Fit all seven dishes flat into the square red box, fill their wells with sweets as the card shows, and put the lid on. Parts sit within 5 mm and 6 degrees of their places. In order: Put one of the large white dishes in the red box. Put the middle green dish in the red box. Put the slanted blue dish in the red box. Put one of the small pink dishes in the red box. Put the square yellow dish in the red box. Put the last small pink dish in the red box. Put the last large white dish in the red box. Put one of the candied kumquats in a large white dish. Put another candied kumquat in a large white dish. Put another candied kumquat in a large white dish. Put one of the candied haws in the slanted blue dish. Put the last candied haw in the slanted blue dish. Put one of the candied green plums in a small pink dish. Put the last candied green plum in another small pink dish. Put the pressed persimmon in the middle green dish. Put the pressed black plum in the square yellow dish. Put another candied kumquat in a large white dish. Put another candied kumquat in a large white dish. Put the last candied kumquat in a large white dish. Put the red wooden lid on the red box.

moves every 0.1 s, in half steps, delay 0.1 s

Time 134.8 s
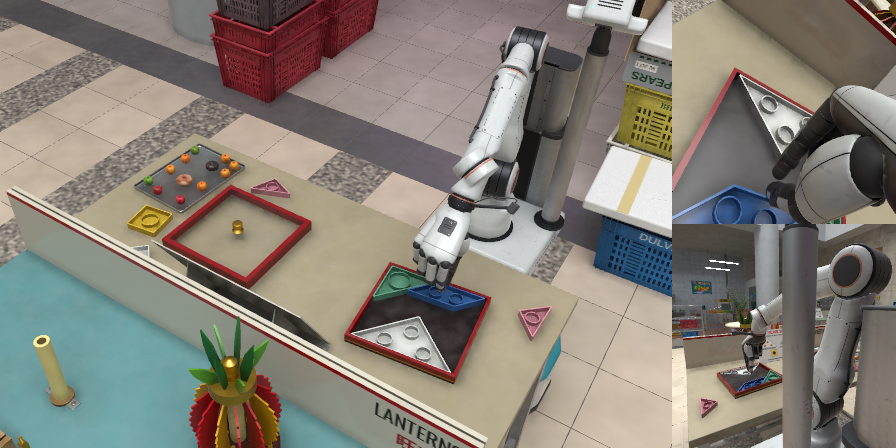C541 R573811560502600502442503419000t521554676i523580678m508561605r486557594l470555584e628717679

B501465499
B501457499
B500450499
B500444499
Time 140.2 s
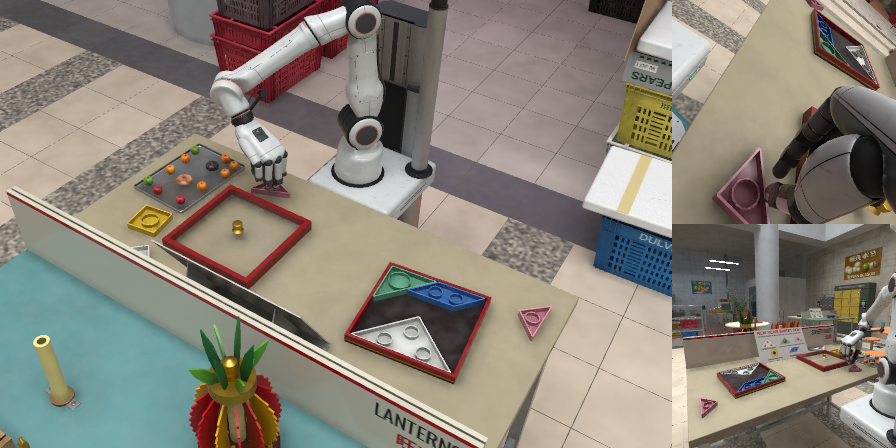C541 R461821669500600500574500433000t521552677i523581678m508562605r486557594l470555584e522714716

R520514522
R512514516
R506516508
R502518502
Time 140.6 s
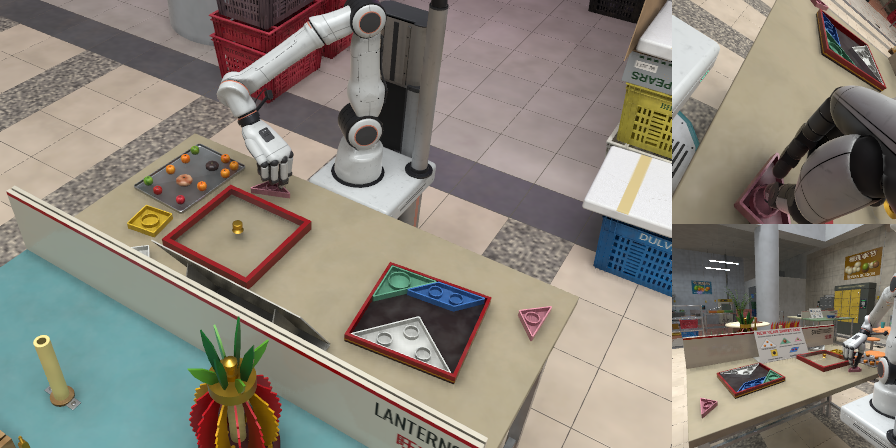C541 R465824673500600499574500432000t522552677i523581678m508562605r486557594l470555584e525714717

R500518500
R500514500
R500510500
R500506500
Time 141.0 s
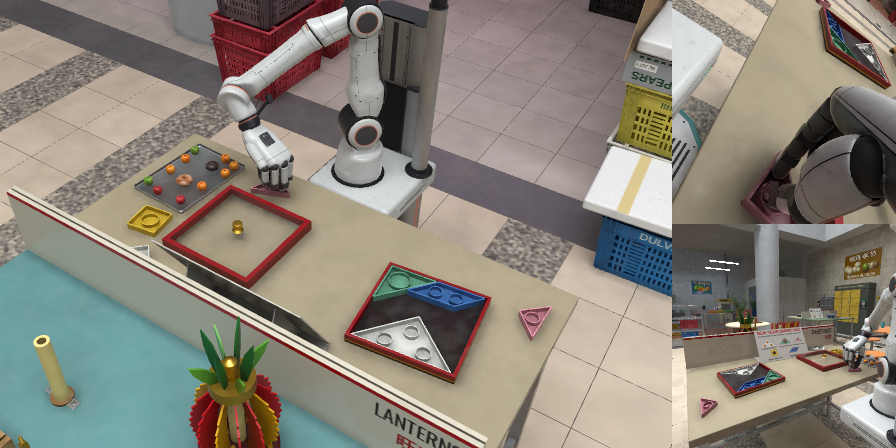C541 R465828673500600500574500432000t522552677i523581678m508562605r486557594l470555584e523714716

hold
hold
R500506500500500500500t500505500i500497501
hold
Rt499506500i500495500
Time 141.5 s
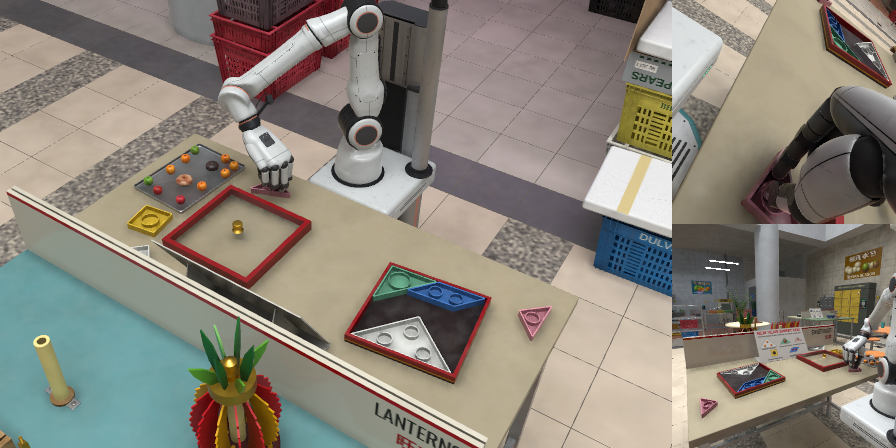C541 R465828673500600500573500432000t522553677i523580679m508562605r486557594l470555584e523714716

Rt500503499i500497499
Rt500509497i501492497m500500498r500500498l501501498
Rt501513495i502488495m501500495r500500496l501501496
Rt501515495i502486495r500500496
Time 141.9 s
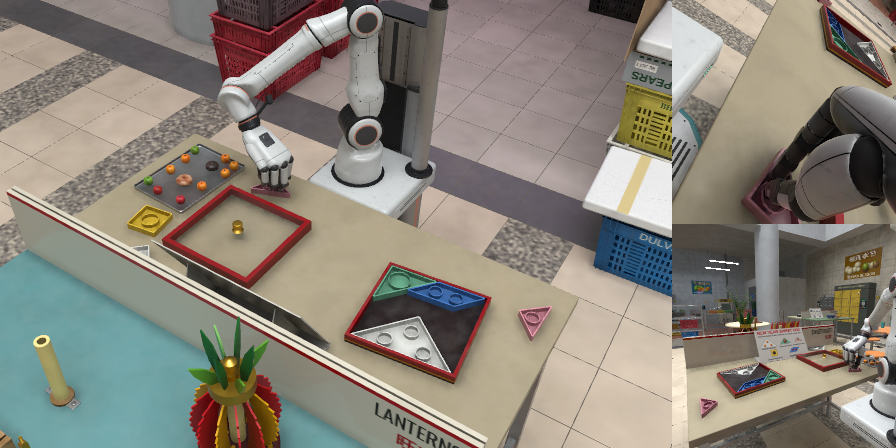C541 R464828673500600500573500432000t521556677i523576678m509562604r486557592l470556583e523714716

Rm500500495r500500496l501501496
Rm500500496r500500496l501501497
Rt502514495m500500496r500500496l501501497
R500502500m500500496r499501496l500501497
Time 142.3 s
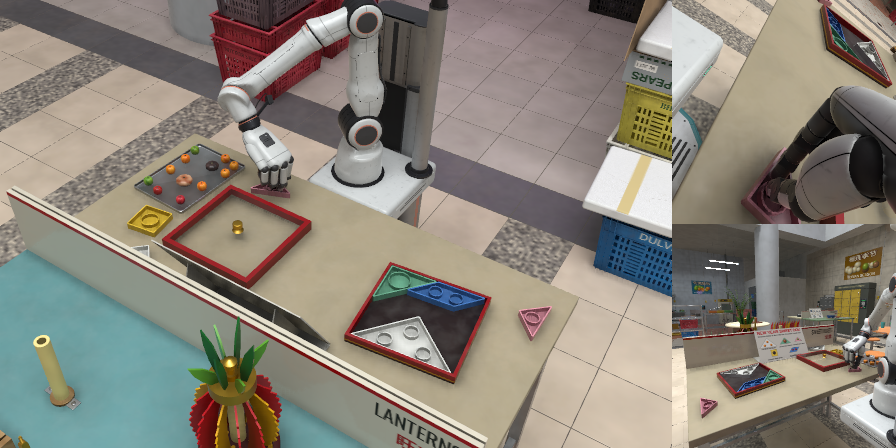C541 R465828673500600500574500432000t521557676i523575678m509562597r486557587l470557578e523714716

R500496500m500500496r499501496l500500497
R502484500m500500496r500501496l500501497
R500468500m500501496r500501496l500501497
R500456502
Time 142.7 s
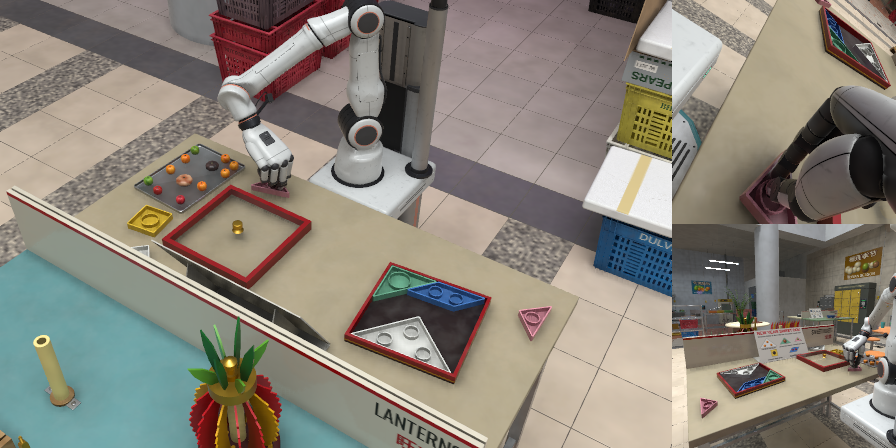C541 R465826673500600500574500432000t522558676i523575678m509562592r486558582l470558574e524714716

R500454502m500501497r499502498
R500462500
R500480500
R500494500
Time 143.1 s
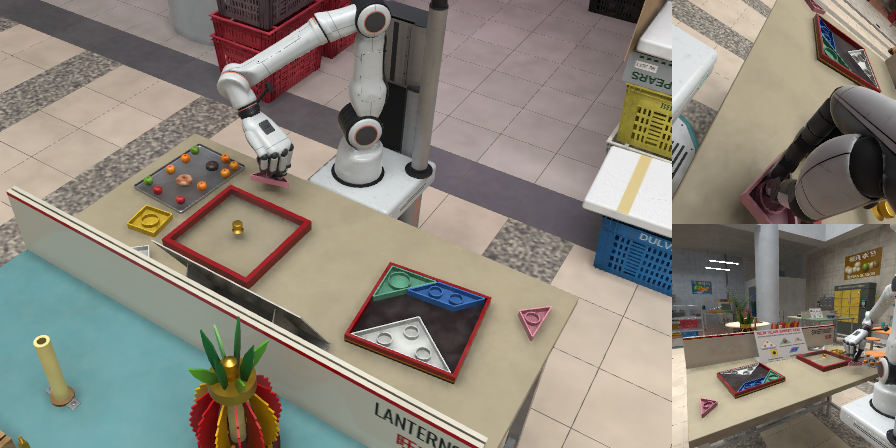C541 R465817673500600500573500432000t522558676i523575678m509563589r486560580l469559573e528714718

hold
R500500500
R502492494500502500500
R510470480500508500500
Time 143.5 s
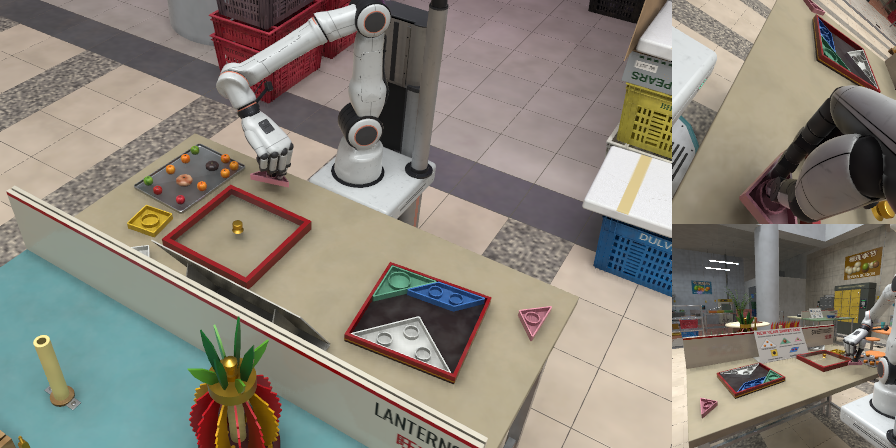C541 R465817673500600500573500432000t522558676i523575678m509563589r486560580l469559573e528714718

R519458460500516500500
R531474434500526500500
R541492409500534500500
R548500393498540502500
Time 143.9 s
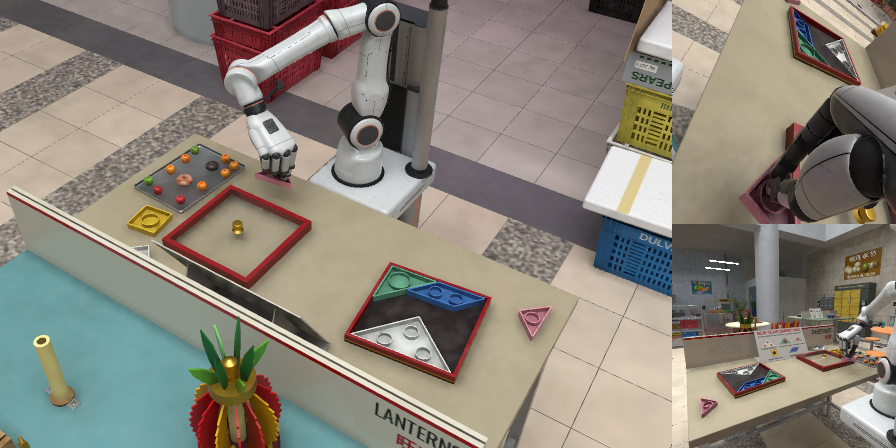C541 R470811662500600501562501422000t522558676i523575678m509563589r486560580l469559573e534714720

R554498385496544502500
R556498383496546502500
R552498387494544502500
R548498397492540502500
